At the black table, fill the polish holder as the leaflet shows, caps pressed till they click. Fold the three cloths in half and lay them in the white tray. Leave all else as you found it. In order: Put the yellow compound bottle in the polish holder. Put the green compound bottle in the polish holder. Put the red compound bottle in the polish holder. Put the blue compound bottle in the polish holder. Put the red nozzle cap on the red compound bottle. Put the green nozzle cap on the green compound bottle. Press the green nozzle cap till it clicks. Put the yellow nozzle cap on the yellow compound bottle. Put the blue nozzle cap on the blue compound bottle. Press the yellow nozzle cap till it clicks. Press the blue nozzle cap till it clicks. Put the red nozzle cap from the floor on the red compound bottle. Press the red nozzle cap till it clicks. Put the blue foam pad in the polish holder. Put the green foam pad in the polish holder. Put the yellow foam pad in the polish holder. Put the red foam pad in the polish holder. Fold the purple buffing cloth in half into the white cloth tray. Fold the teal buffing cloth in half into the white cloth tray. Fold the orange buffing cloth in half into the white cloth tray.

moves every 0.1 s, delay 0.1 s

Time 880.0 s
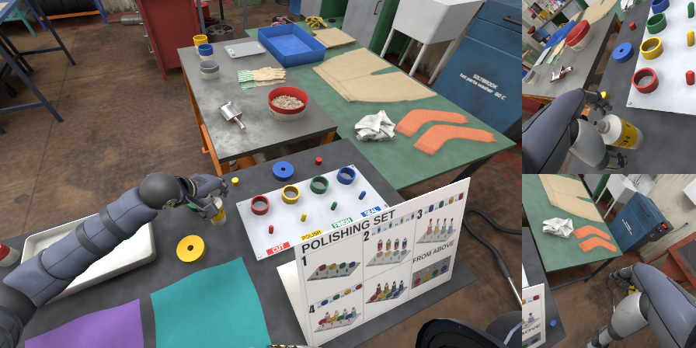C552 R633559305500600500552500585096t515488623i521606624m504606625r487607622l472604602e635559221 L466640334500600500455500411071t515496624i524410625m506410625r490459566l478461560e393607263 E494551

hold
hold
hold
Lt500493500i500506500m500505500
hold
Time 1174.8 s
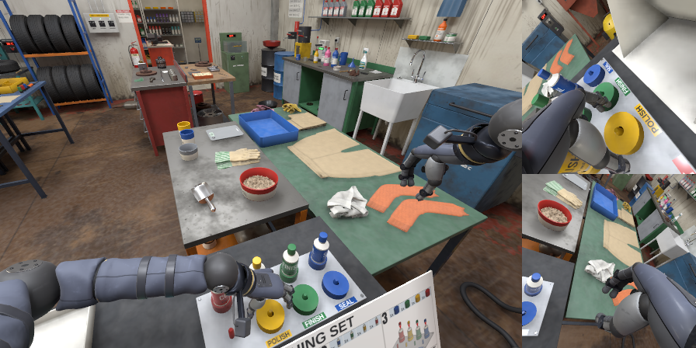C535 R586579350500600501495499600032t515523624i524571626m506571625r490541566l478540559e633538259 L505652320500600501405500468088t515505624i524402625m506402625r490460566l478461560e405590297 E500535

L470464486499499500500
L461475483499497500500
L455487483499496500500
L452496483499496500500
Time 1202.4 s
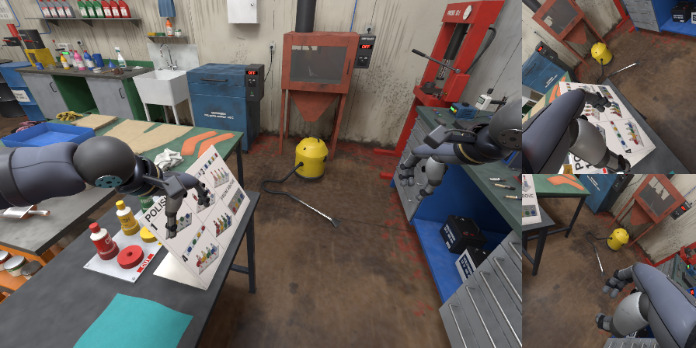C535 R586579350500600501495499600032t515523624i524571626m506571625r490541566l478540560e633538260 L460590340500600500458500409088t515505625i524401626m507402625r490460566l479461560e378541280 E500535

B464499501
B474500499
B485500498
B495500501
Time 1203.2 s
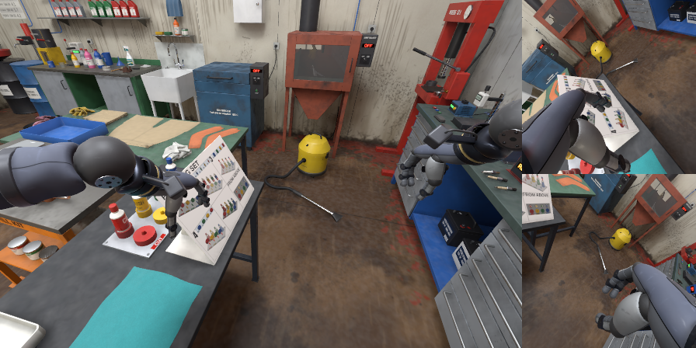C535 R586579350500600501495499600032t515523624i524571626m506571625r490541566l478540560e632538258 L460591340500600500458500409088t515505625i524401626m507402625r490460566l479461560e377541279 E500535

B506500537
R498499499 L499499498 B507500544
B508500550
B509500557
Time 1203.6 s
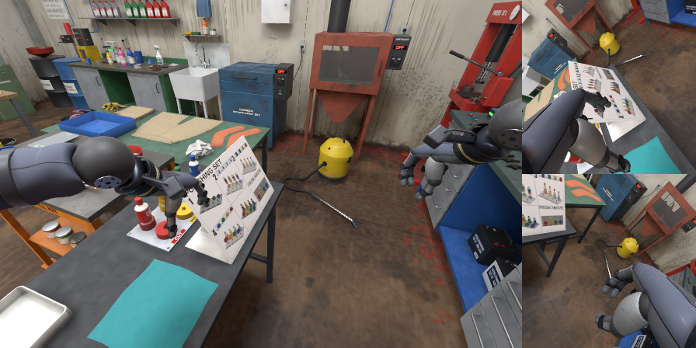C535 R585579350500600501495499600032t515523624i524571626m506571625r490541566l478540560e632538260 L460591340500600500458500409088t515505625i524401626m507402625r490460566l479461560e377541280 E500535

L499500501500499500500 B510500563
R499500500 B511500568
B511500572
L499500499 B512501576
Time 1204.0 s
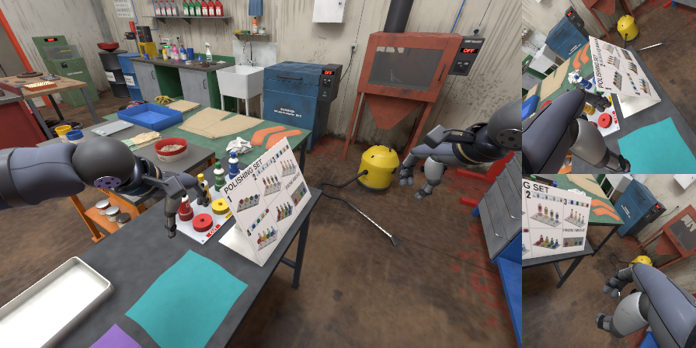C535 R585579350500600501495499600032t515523624i524571626m506571625r490541566l478540560e632538259 L459591340500600500459500409088t515505625i524401626m507402625r490460566l479461560e377541279 E500535

R499499500 B512501579
B513501581
B513501582
B513501583
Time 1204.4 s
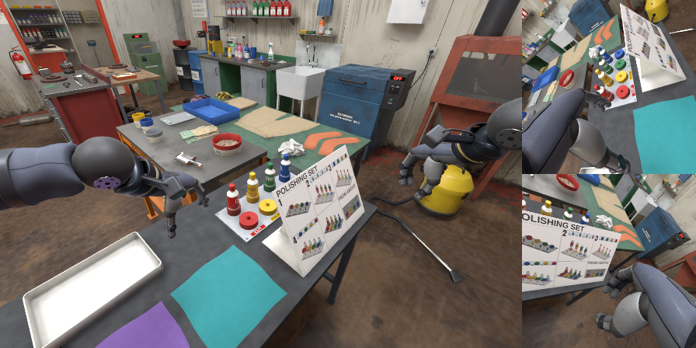C535 R585579350500600501495499600032t515523624i524571626m506571625r490541566l478540560e632538259 L459591340500600500458500409088t515505625i524401626m507402625r490460566l479461560e377541279 E500535

L499500499 B513501584
B513501583
B513501581
B513501579
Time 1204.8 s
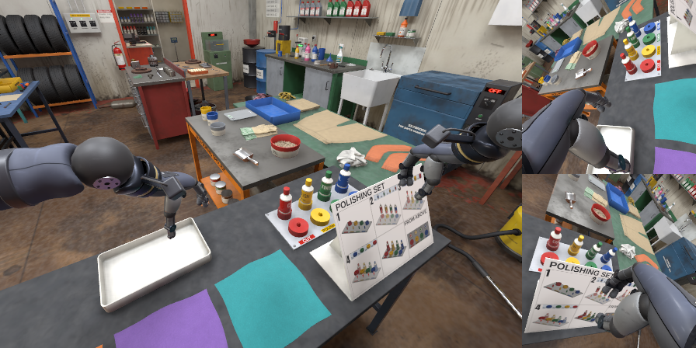C535 R585579350500600501495499600032t515523624i524571626m506571625r490541566l478540560e632538259 L459591340500600500458500409088t515505625i524401626m507402625r490460566l479461560e377541279 E500535

B513501577
B512501573
B511501568
R500500499 B510501563
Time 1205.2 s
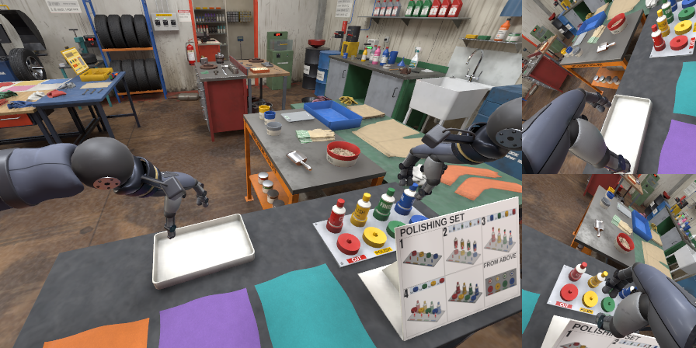C535 R585579350500600501495499600032t515523624i524571626m506571625r490541566l478540560e632538259 L459591340500600500458500409088t515505625i524401626m507402625r490460566l479461560e377541279 E500535

L501499499 B509501558
B508500552
R501500499 B507500545
B506500538
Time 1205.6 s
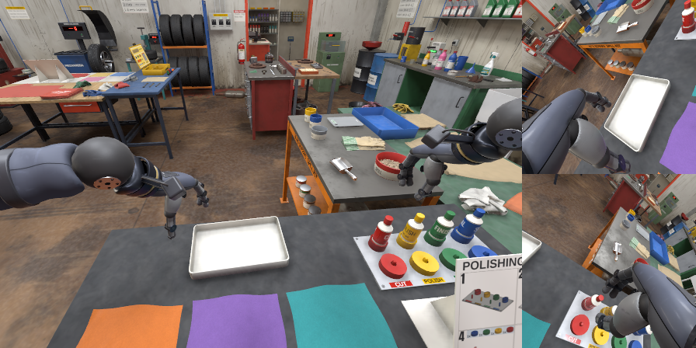C535 R585579350500600501495499600032t515523624i524571626m506571625r490541566l478540560e633538259 L460591340500600500458500409088t515505625i524401626m507402625r490460566l479461560e378541279 E500535

B505500532
R501499499 L501500500 B504500524
B502500516
R502500499 L502500500500501500500 B501500508
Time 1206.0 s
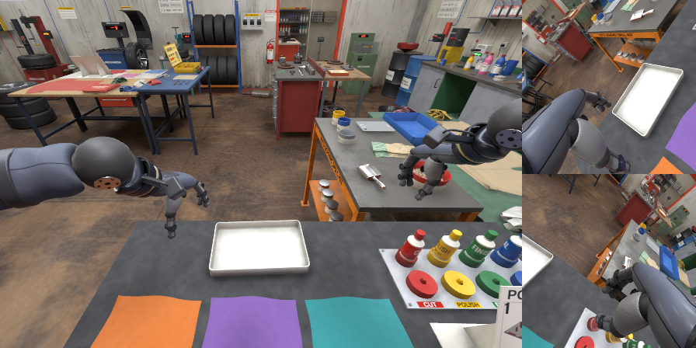C535 R585579350500600501495499600032t515523624i524571626m506571625r490541566l478540560e633538259 L460591340500600500458500409088t515505625i524401626m507402625r490460566l479461560e378541279 E500535

R502500498
L501499499
hold
hold
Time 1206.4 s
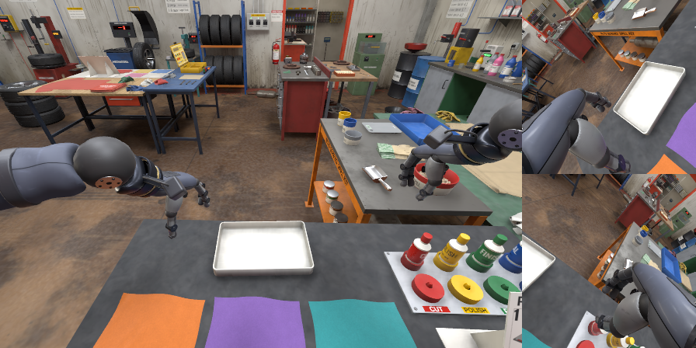C535 R586579350500600501495499600032t515523624i524571626m506571625r490541566l478540560e633538259 L460591340500600500458500409088t515505625i524401626m507402625r490460566l479461560e378541280 E500535

hold
E500510
E500535
E500565
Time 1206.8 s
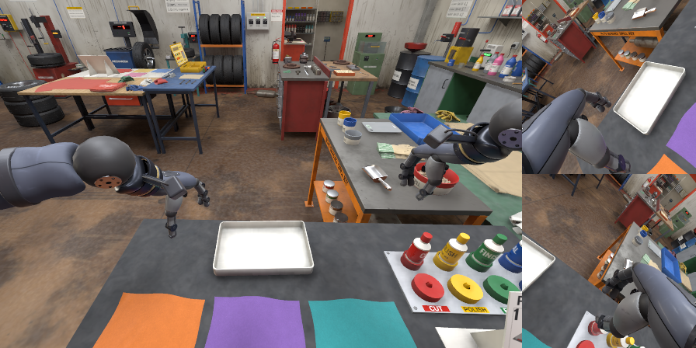C536 R586579350500600501495499600032t515523624i524571626m506571625r490541566l478540560e633538259 L460591340500600500458500409088t515505625i524401626m507402625r490460566l479461560e378541279 E500536

E500586
E500585
E500563
hold
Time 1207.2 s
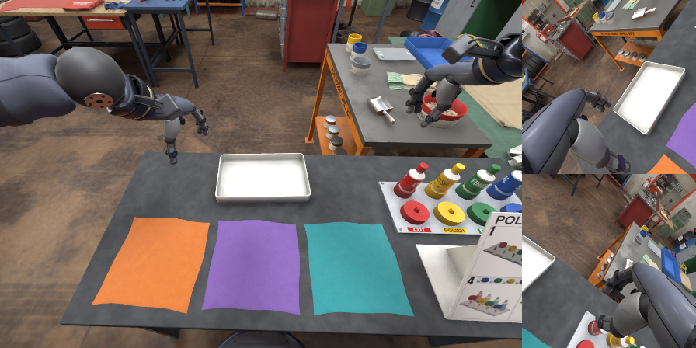C553 R585572354500600501495499600032t515523624i524571626m506571625r490541566l478540560e633532263 L460584344500600500458500409088t515505625i524401626m507402625r490460566l479461560e378534283 E500553

hold
hold
hold
hold
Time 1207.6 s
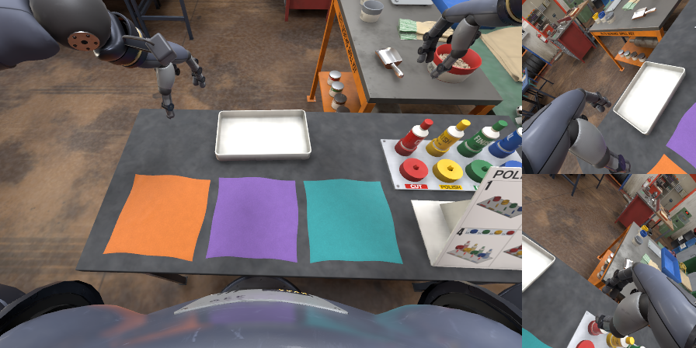C560 R585570356500600501495499600032t515523624i524571626m506571625r490541566l478540560e633530265 L460582346500600500458500409088t515505625i524401626m507402625r490460566l479461560e378532285 E500560

hold
R496504497t500498500i500501500m500501500 L500504498t500499500i500501500m499502500
R491509494500499500500t500495500i500504500m500504500 L501508495t500491500i500509500m499510500
R486514491i500504500 L501513493500499500500t500489500i500511500m500512500
R483518489500499500500m500503500 L501517491500498500500t500490500i500510500m500512500
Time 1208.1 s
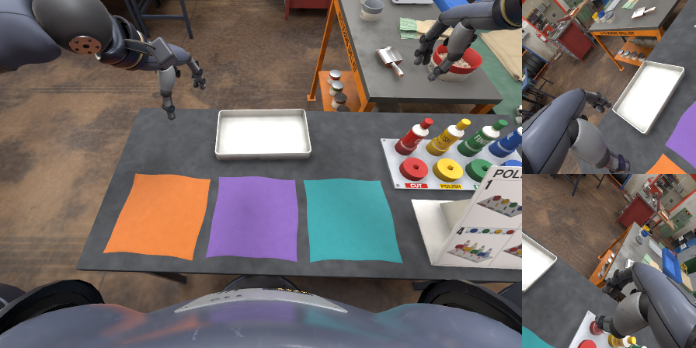C560 R583572354500600501495499600036t515521624i524572626m506572625r490541566l478540560e633530265 L460584345500600500458500409082t515502625i524404626m506405625r490460566l479461560e377533285 E500560

R479522486500498500500 L501521489t500490500i500510500m500512500
R477524485500498500500 L502522488500499500500t500490500i500511500m500511500
R476525484500498500500 L502523488500498500500t500490500i500510500m500505500
R476525484500498500500 L502523488500498500500t500498500i500505500m500503500
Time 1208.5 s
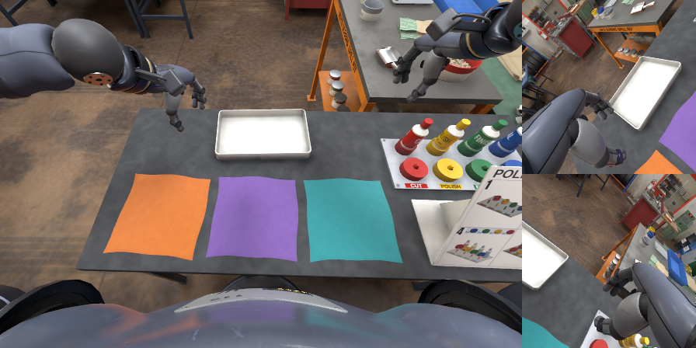C560 R575581349500600501492499600041t515519624i524575626m506575625r490541566l478540560e633532265 L461592340500600500460500408053t515489625i524419626m506421625r490460566l479461560e377536285 E500560

R476525485500498500500 L502523488t500497500i500503500
R476525485500498500500e496498511 L502523488500498500500t500500499e502507502
R476525485499498500500 L502523488t500494499i500504499m500503499r500500498l500500499
R476525484499498500500 L503523488500498500500t500499500i500501500m500501500r500501500l500501500
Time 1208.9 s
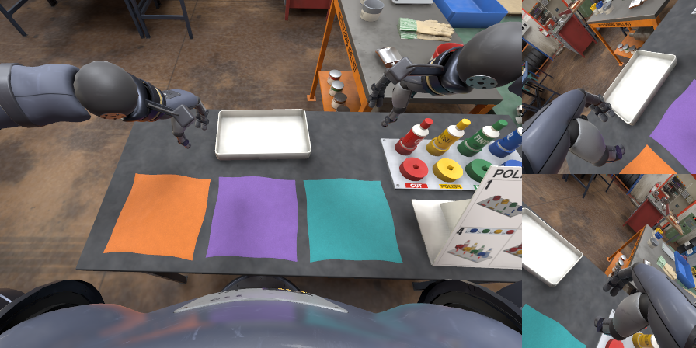C560 R565592342500600501489499599041t515519624i524575626m506575625r490541566l478540560e632533269 L461602335500600500463500407044t515484625i524425626m506424625r490460566l479461560e376541285 E500560

R476525484500498500500 L502524488t500499500i500499500r500501500
R477525485500498501500 L502523488500499500500r500500501
R477525485500498501500 L502523488500498500500
R476524484500498500500 L502523488500498500500l500499500
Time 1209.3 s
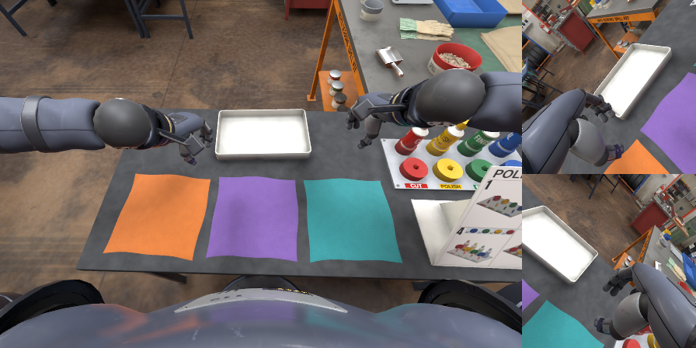C560 R554603335500600500487500599041t515519624i524575626m506575625r490541566l478540560e629534276 L462613330500600500465500406041t515482624i524425626m506425625r490460566l479462560e377546286 E500560

R476524484500498500500e486504525 L502523488500498500500
R476525485500498500500 L502523488
R476525485500498500500 L502523488500499500500e505513504
R477525485500498500500 L502523488500499500500e505512504
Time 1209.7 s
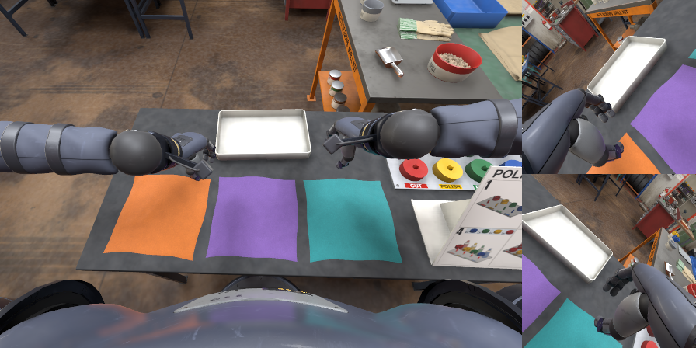C560 R544614328500600500484500599041t515519624i524575626m506575625r490541566l478540560e623537287 L463623325500600500467500405041t515482624i524425626m506425625r490460566l479461560e378553287 E500560

R477525484500498500500 L503523489500499500500
R477525484500498500500 L504523489500499500500
R478526484500498500500 L504523488500499500500
R480528485500498500500e476524520 L504523489
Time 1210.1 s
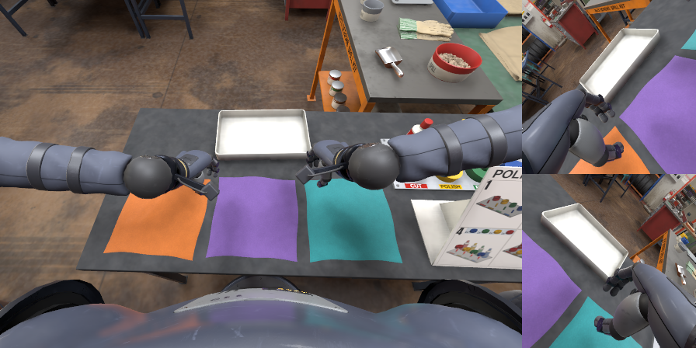C560 R534625322500600500481500598041t515519624i524575626m506575625r490541566l478540560e614545298 L465633320500600500469500405041t515482624i524425626m506425625r490460566l479461560e380559289 E500560

R482529485e476525518 L504523489
R485530485500499500500e479528513 L505523489
R488532484e484529509 L506523489
R490533485e488536502 L506522489
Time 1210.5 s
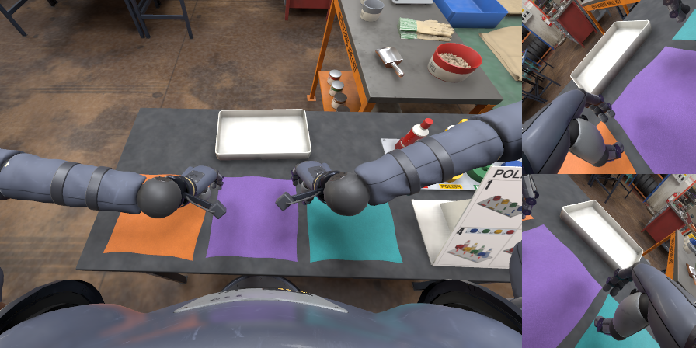C560 R526637315500600500479500598041t515519624i524575626m506575625r490541566l478540560e604556306 L467643315500600500469500405041t515482624i524425626m506425625r490460566l479461560e383566290 E500560

R492531486e493538496 L505521490
R494527488e494531495 L504519492
R496521491 L504514493
R496515493 L502510495
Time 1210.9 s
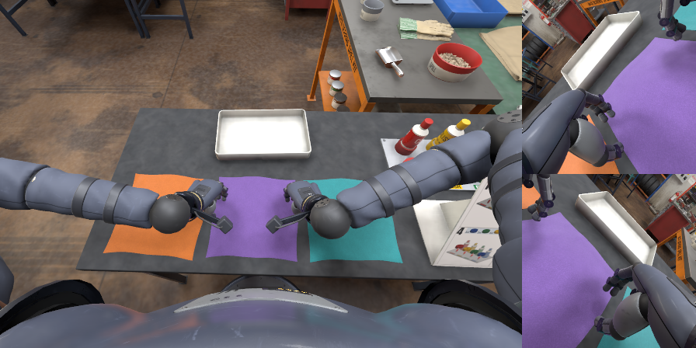C560 R522651309500600500478500598041t515519624i524575626m506575625r490541566l478540560e599571305 L469652311500600500469500405041t515482624i524425626m506425625r490460566l479461560e386574291 E500560

R498508496 L501505498
hold
hold
hold
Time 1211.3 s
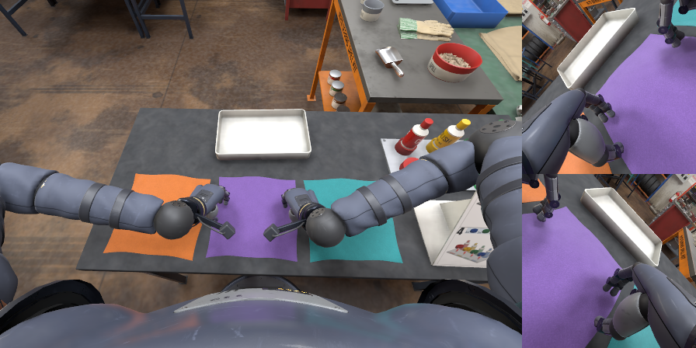C560 R521655307500600500478500598041t515519624i524575626m506575625r490541566l478540560e598575305 L470655310500600500469500405041t515482624i524425626m506425625r490460566l479461560e387576291 E500560

R500501500500501500500 L500501500500498500500
R500502500500503500500 L500503500500497500500
R500504500500504500500 L500504500500495500500
R500505500500505500500 L500505499500494500500
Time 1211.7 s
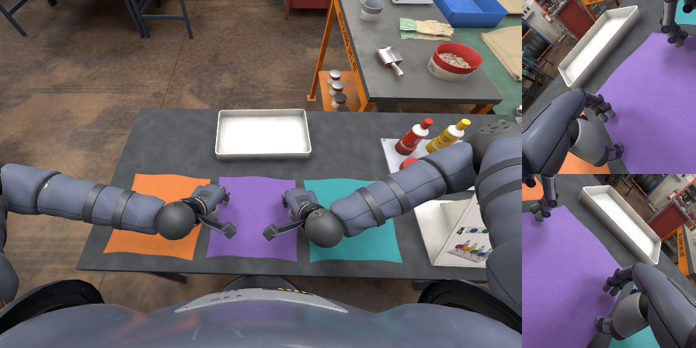C560 R522655307500600500481500598041t515519624i524575626m506575625r490541566l478540560e598575305 L470655310500600500472500404041t515482624i524425626m506425625r490460566l479461560e387577291 E500560

R500505500499506500500 L500505499500494501500e507506504
R500505500499506500500 L501505500500494501500
R500504500500505500500 L501504500500495500500
R500503500500504500500 L500503500500496500500
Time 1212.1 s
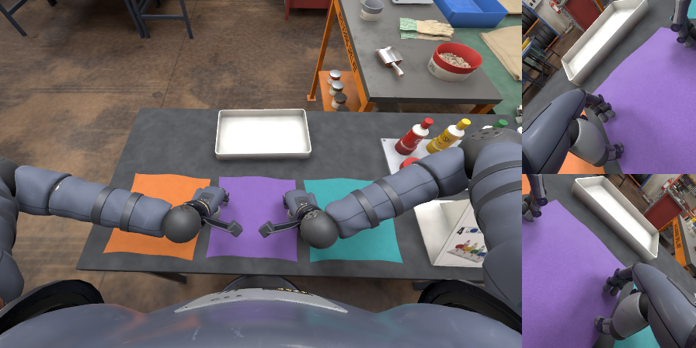C560 R521658307500600499489501599041t515519624i524575626m506575625r490541566l478540560e596578304 L470657309500600500481500402041t515482624i524425626m506425625r490460566l479461560e390579292 E500560

hold
hold
L500500500
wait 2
R500501500 L500501500
hold
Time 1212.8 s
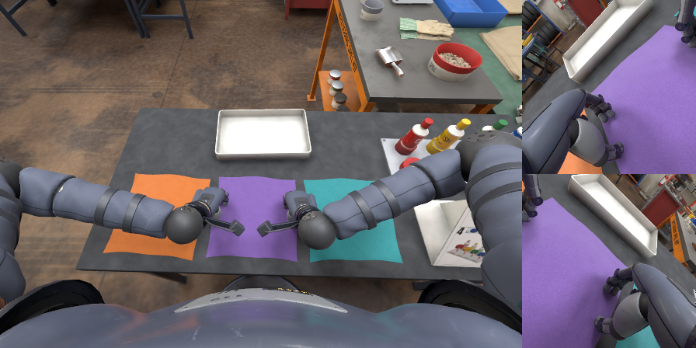C560 R521658307500600499492501600041t515519624i524575626m506575625r490541566l478540560e596580304 L470658309500600500484500401041t515482624i524425626m506425625r490460566l479461560e390581292 E500560

R500501500 L500501500
R500501500 L500501500
R500502500
L500501500
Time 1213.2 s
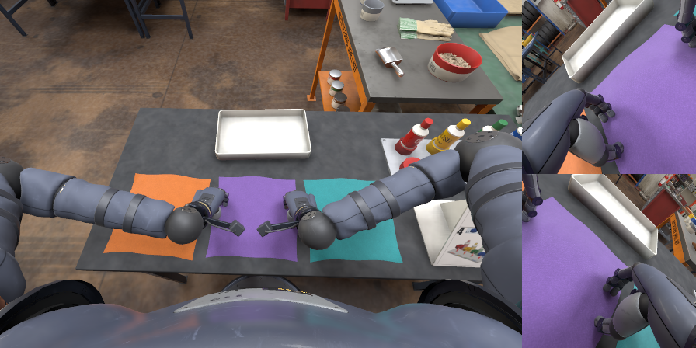C560 R521659307500600499492501600041t515519624i524575626m506575625r490541566l478540560e596580304 L470659310500600500484500401041t515482624i524425626m506425625r490460566l479461560e390581292 E500560

L500502500
R500501499
hold
R500502500 Lm500499500
R500502500500500500500
hold
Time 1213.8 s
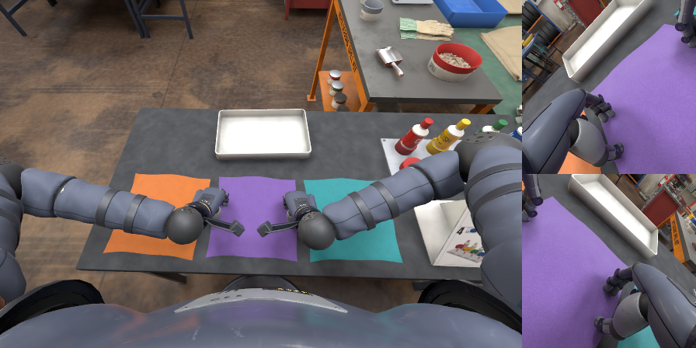C560 R521659308500600500492500600041t515518624i524575625m506575625r490541566l478540560e595580304 L470659310500600500484500401041t515482624i524425625m506425625r490460566l479461560e390581292 E500560

Ri500501500m500500501
hold
L500502500
hold
Rm500501500 L500502499499500500500t499500501
hold
R500503499 Lm501499501
hold
Rm500501501 Lt500501500
R500502500i500499500
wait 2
Rt500505500i500495500m500495500 Lt500494500i500505500m500505500
hold
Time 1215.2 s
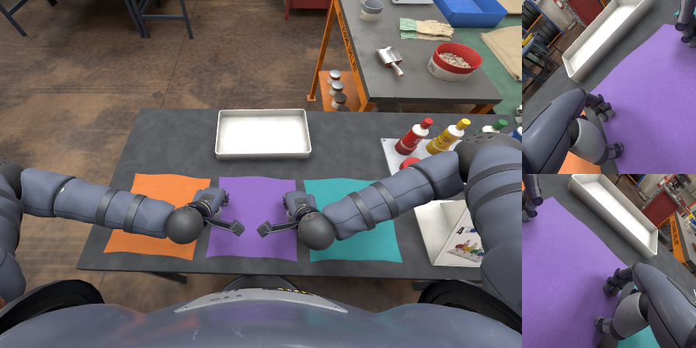C560 R521659308500600500492500600042t515518624i524575625m506575625r490541566l478540560e595580304 L470659310500600500484500401041t515481625i524425626m507425625r490460566l479461560e390581292 E500560

R500503500i500495500m500495500 Li500506500m500505500
Rt500505500i500495500m500495500 L500503500t500493500i500506500m500501500
Ri500495500m500499500 Lt500492500i500506500
R501503499t500506500i500495500 Lt500497499i500506500
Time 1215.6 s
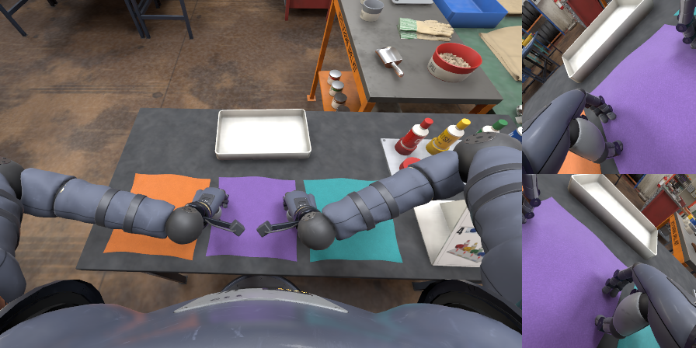C560 R521659308500600500492500600035t515521625i524569626m506573626r490541566l478540560e595580304 L470659310500600500484500401035t515479625i524431626m506426626r490460566l479461560e390581292 E500560

Rt500506500i500495500 Li500506500
Rt500507500i500495500 L499502501i500506500
Rt500508500i500494500m500499500 Li500507500
R500502500t500503499i500494500 L500503500i499508499
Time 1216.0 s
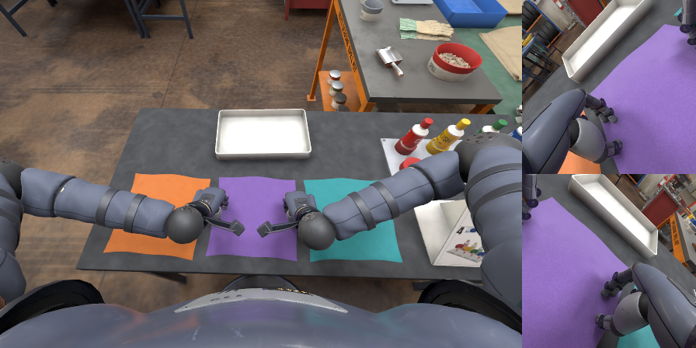C560 R521659308500600500492500600030t515523625i524563626m506574626r490541566l478540560e596580304 L470659310500600500484500401029t515476625i524437626m507427626r490460566l479461560e390581292 E500560

Ri500494500 L500503499t500494499i499506498m500503499
Ri500494500 Lt502481495i498512496m499510497r500500497l500500498
Ri500494500 Lt500496500i500503499m500505500r499500500l501500500
R501503499i500493499 Lt500500501m500503501
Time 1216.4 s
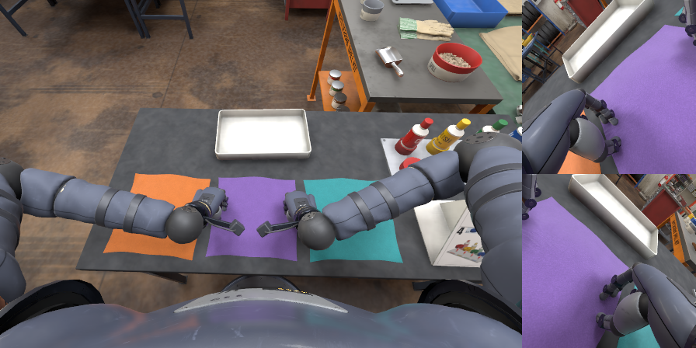C560 R521659307500600500492500600025t515525625i524556626m506573625r490541566l478540560e595580304 L470659310500600500484500401017t515469623i524443625m506431624r490460566l479461559e390581291 E500560

Ri500492499 L499502499t499504503i500497501m500502502r500500501l500500501
R500503498t500506499i499494498m500497499 L500503499t500499501m500504501
Rt502520495i496489496m500490497r500500498l501500498 Lt500497500m500505500
Rt503532488i495487493m500483494r500500497 Lt500495500m500501500
